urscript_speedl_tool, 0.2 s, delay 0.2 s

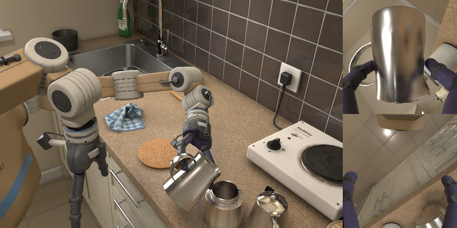R -157 514 505, 0 100 0, 20 0 98, 126, tips 0 -74 146, 0 74 147. L 62 530 587, -6 25 -97, 66 74 15, 74, tips 0 47 146, 0 -43 146. Camera 699, 0 53 85, 100 -1 0

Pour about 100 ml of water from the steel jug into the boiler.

speedl(in_tool([-0.002, -0.001, 0.000, 0.00, 0.00, 0.00]), a=5) # right
rq_move(0) # right
set_thumb([0.000, 0.000, 0.000]) # right
set_index([0.000, 0.000, 0.000]) # right
speedl(in_tool([-0.005, 0.010, -0.005, 0.23, -0.04, -0.45]), a=5) # left
rq_move(136) # left
set_thumb([0.000, 0.000, 0.000]) # left
set_index([0.000, 0.000, 0.000]) # left
